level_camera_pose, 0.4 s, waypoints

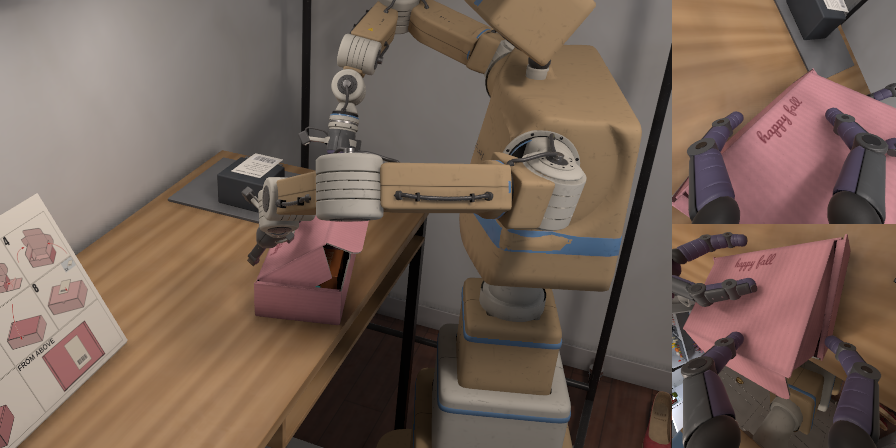R 16 757 1421, -12 85 -51, 14 52 84, 97, tips 0 -56 146, 0 57 147. L -89 794 1337, -6 67 74, 68 -51 53, 98, tips 0 57 146, 0 -57 147. Base. Camera 897, 2 49 87, 100 -3 0
R504689605488585449514552584097t500500500i500500500 L478698584494567574568449553098t500500500i500500500 B500500500

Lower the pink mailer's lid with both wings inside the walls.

R515684598487588455534547582097i500499500 L479700584494567574568449553098
